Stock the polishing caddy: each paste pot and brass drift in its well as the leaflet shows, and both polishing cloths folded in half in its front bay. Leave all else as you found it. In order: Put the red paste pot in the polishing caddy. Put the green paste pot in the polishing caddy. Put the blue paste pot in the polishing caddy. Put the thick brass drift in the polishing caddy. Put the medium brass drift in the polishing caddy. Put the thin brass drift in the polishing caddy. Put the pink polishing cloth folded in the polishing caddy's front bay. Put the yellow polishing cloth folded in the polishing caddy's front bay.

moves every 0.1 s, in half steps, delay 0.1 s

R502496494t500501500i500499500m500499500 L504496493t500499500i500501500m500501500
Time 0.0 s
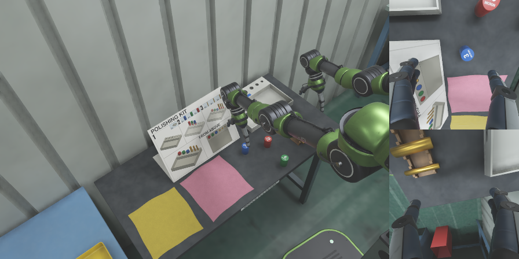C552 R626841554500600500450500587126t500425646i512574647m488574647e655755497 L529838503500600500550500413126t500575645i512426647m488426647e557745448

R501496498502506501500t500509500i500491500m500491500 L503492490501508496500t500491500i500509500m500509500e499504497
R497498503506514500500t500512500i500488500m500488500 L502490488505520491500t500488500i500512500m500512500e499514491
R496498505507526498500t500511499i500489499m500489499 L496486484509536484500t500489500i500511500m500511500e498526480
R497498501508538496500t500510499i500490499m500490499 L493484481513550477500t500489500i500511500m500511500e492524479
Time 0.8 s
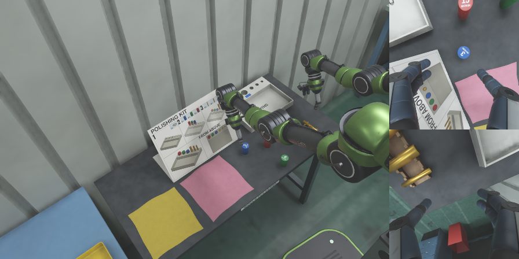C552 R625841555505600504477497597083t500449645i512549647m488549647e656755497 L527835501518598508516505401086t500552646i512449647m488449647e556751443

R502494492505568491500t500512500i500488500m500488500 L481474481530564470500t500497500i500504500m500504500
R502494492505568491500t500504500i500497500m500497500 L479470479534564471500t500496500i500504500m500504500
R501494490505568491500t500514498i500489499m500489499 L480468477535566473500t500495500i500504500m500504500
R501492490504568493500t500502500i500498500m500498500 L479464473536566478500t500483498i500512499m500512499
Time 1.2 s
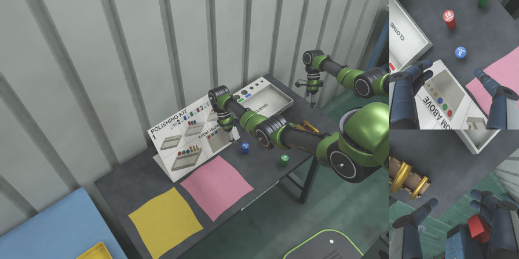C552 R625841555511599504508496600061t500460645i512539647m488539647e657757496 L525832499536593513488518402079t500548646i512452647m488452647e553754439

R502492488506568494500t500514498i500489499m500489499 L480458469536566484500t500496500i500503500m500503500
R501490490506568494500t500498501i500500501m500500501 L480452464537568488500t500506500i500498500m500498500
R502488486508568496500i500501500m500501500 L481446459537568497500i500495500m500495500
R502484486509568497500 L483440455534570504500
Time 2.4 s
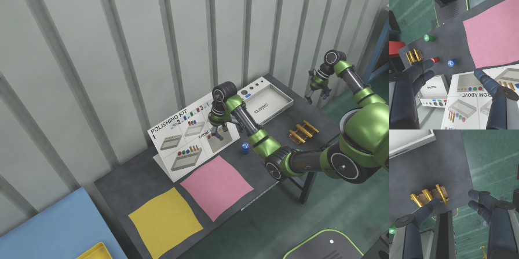C552 R628826543509600501593491536053t500464646i512534646m488534646e672781472 L517803478536593496408535484075t500547646i512454647m488454647e562775419

R527402427501562517500 L494402419507566540500
R523410432498564512500 L491396414512562541500
R518422441498558508500 L486398416518554537500
R516434448497550503500 L486408424520542531500
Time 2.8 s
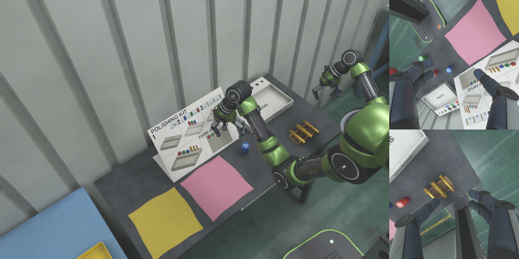C552 R632811532501600501600499503053t500464646i512534646m488534646e679787459 L515788465513599492403514518075t500547646i512454647m488454647e567781412

R511452464497536501500 L490432445516530522500
R507472477500522500500 L494460467
hold
hold
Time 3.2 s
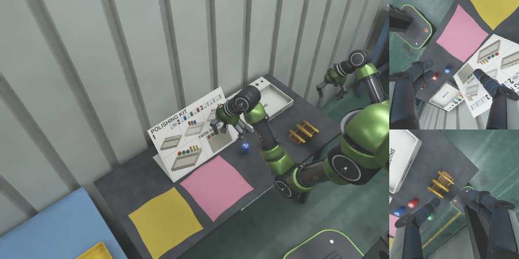C552 R633804527500600500599500485053t500464646i512534646m488534646e681789454 L513778457500600500406501534075t500547646i512454647m488454647e569784406

hold
R503498499
hold
hold
L501498496
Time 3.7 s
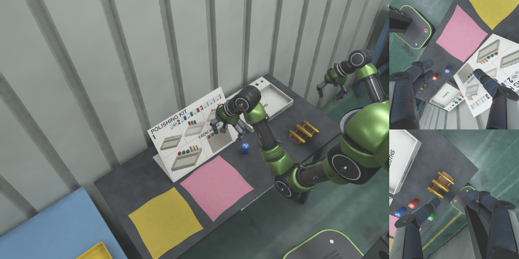C552 R633804527500600500599500483053t500464646i512534646m488534646e681789453 L513777457500600500406500535075t500547646i512454647m488454647e569784406

R503496497 L504498495
hold
hold
hold
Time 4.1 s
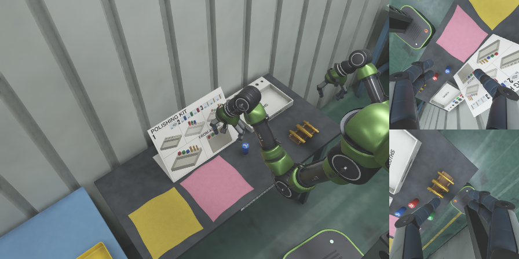C552 R634804526500600500599500483053t500464646i512534646m488534646e681789453 L513777457500600500406500535075t500547646i512454647m488454647e569784405

hold
L501498498 B503500505
B511500518
B522501535
B532502551
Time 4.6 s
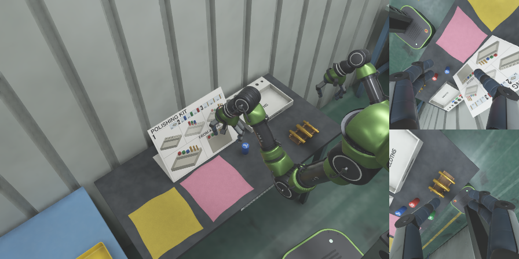C552 R632803526500600500599500484053t500464646i512534646m488534646e679789455 L513777456500600500406500534075t500547646i512454647m488454647e568784405

B540503562
B543504568
B543504567
B538504562
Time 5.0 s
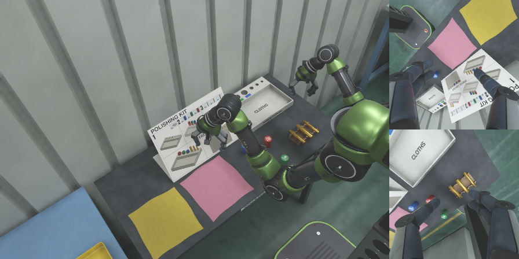C552 R598804535500600500600500502053t500464646i512534646m488534646e658789471 L493777444500600500401500517075t500547646i512454647m488454647e556784403

R507494488500500500500 B531503551
B521502536
R509496494 B511500517
R508498499
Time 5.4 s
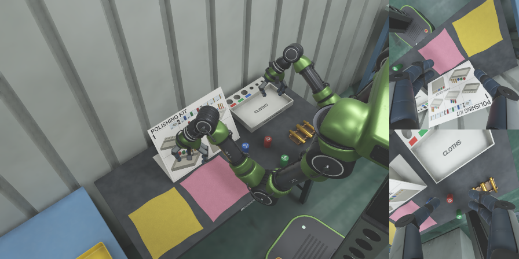C552 R567804535501600500599499517053t500464646i512534646m488534646e637789481 L477778429500600500400500502075t500547646i512454647m488454647e547784399

hold
hold
hold
hold
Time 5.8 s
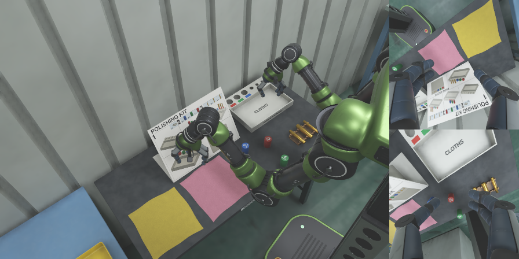C552 R568803535500600500598500518053t500464646i512534646m488534646e636789482 L478777428500600500400500501075t500547646i512454647m488454647e547784399

hold
hold
hold
hold
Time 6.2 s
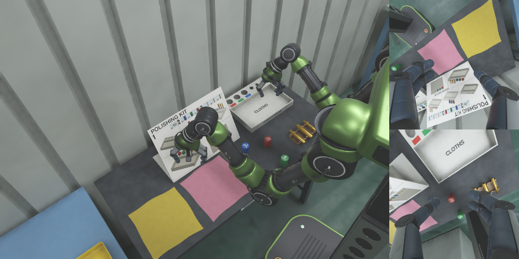C552 R566804535500600500598500518053t500464646i512534646m488534646e636789483 L477777429500600500400500501075t500547646i512454647m488454647e547784399

R504500498 L504500498
R501508498e498508503 L503508500e499508502
R500522500e498520503 L500522500e499520502
R500536500e498538503 L500536500e499536502
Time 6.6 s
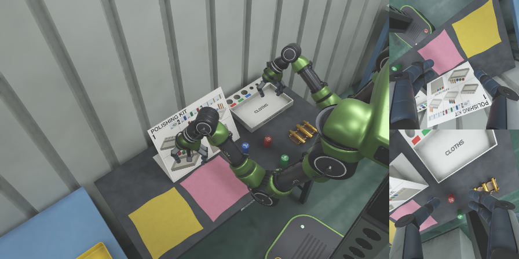C552 R567804535500600500598500517053t500464646i512534646m488534646e636789482 L477777429500600500400500501075t500547646i512454647m488454647e547784399

R501550498e499548502 L501550498e500550500
R503564500e501556498 L501564498e504558498
R503568500e502558497 L504568498e505560496
R503566500e501558498 L503564500e504560498
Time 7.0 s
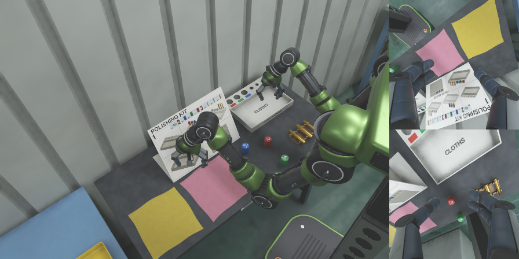C552 R567811535500600500598500517053t500464646i512534646m488534646e636796482 L477785429500600500400500501075t500547646i512454647m488454647e547791399

R501558498e499558502 L503556500e500558500
R501556498e499558502 L501554498e499556502
R501556498e499556502 L501556498e499556502
R501554498e499556502 L501554498e499556502
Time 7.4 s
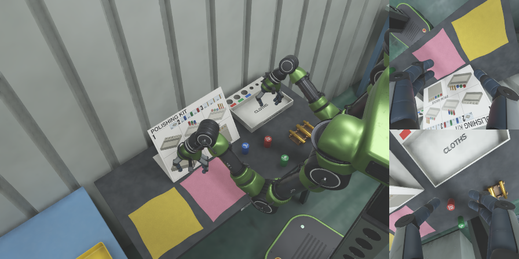C552 R567821535500600500598500517053t500464646i512534646m488534646e636805482 L477794429500600500400500501075t500547646i512454647m488454647e548800399

R504554498e499556502 L503556500e499556502
R504554498e499556502 L503554500e499556502
R503554500e499556502 L503554500e499556502
R501556498e499556502 L501556498e499556502
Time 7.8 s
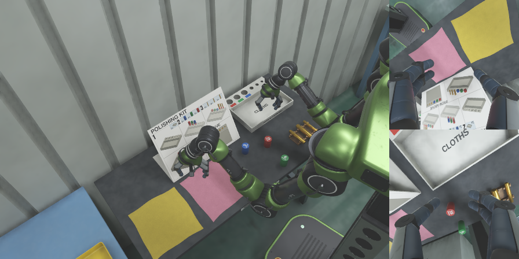C552 R567830535500600500598500517053t500464646i512534646m488534646e636814482 L477803429500600500400500501075t500547646i512454647m488454647e548808399

R501556498e498556503 L501554498e499556502
R501554498e498556503 L501554498e497556500
R501554498e498556503 L502554497e497556500
R501548498e496556505 L502548497e495554504
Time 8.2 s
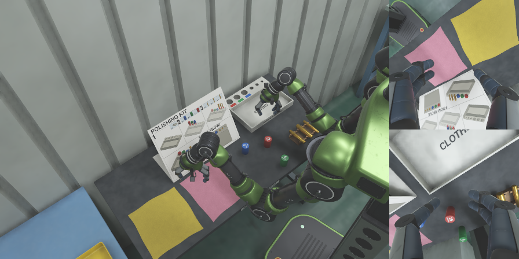C552 R567838535500600500598500517053t500464646i512534646m488534646e636822482 L477812429500600500400500501075t500547646i512454647m488454647e548817399

R503538500e495552506 L501538498e491548506
R503524500 L503524500
hold
hold
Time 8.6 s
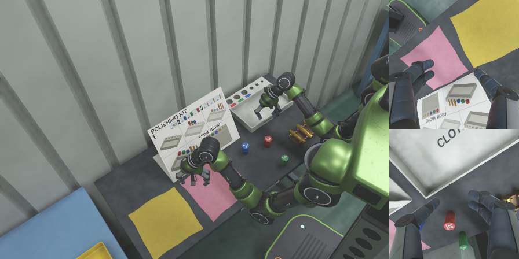C552 R567845535500600500598500518053t500464646i512534646m488534646e636830482 L477818429500600500400500501075t500547646i512454647m488454647e547825399

R501500498
hold
L501500498
hold
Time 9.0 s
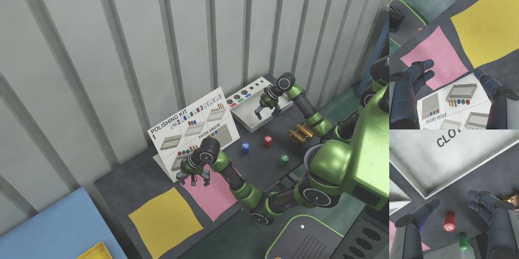C552 R567845535500600500598500518053t500464646i512534646m488534646e636831482 L477819429500600500400500501075t500547646i512454647m488454647e547826399

R501500498
R500496483500502500500
R499490462500504500500
R498478433500508500500
R496466409500512500500
